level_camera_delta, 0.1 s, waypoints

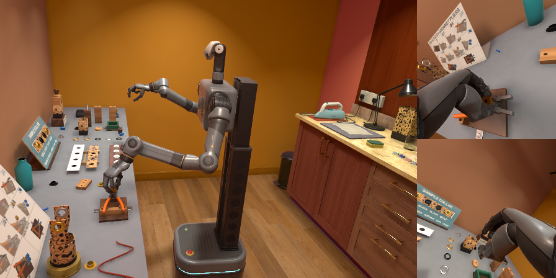R -463 500 2037, -58 82 -1, -82 -58 0, 26, tips 16 25 124, 25 68 124, 6 68 124, -13 40 66. L -371 734 1252, 1 100 -1, 67 0 74, 18, tips 17 -29 123, 25 -63 124, 6 -64 124, -13 -41 65. Base. Camera 809, 3 34 94, 100 -9 0

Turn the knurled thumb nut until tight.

R499500500500499500499t500500500i500499500m500500500r500500499 L501501500501550500485t501482494i499508498m500509497r500500497 B500500500
